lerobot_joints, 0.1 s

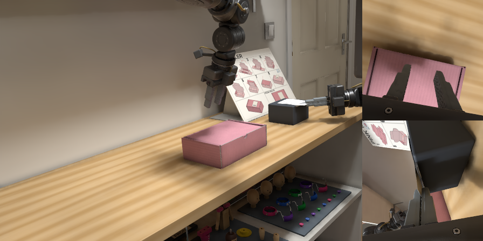R joints 34 67 -97 85 50 25 -18, 509 -409 78, 79 61 -6, -5 -3 -100, 0. L joints 96 -1 -108 79 -70 -12 -8, 616 7 160, 38 0 -93, 2 -100 1, 39. Torso joints 795. Base. Camera -101 793 384, 72 -65 -25, -68 -72 -9
{"right_j1.pos": 33.8, "right_j2.pos": 66.8, "right_j3.pos": -96.6, "right_j4.pos": 84.7, "right_j5.pos": 50.1, "right_j6.pos": 25.2, "right_j7.pos": -17.5, "right_grip.pos": 0, "left_j1.pos": 96.1, "left_j2.pos": -1.5, "left_j3.pos": -108.0, "left_j4.pos": 78.6, "left_j5.pos": -69.9, "left_j6.pos": -12.3, "left_j7.pos": -8.2, "left_grip.pos": 36, "t1.pos": 794.6, "forward.pos": 0.0, "left.pos": 0.0, "turn_left.pos": 0.0}

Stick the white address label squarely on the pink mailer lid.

{"right_j1.pos": 33.8, "right_j2.pos": 67.2, "right_j3.pos": -96.8, "right_j4.pos": 85.1, "right_j5.pos": 49.9, "right_j6.pos": 25.2, "right_j7.pos": -17.9, "right_grip.pos": 0, "left_j1.pos": 96.1, "left_j2.pos": -1.5, "left_j3.pos": -108.0, "left_j4.pos": 78.6, "left_j5.pos": -69.9, "left_j6.pos": -12.3, "left_j7.pos": -8.2, "left_grip.pos": 36, "t1.pos": 794.5, "forward.pos": 0.0, "left.pos": 0.0, "turn_left.pos": 0.0}
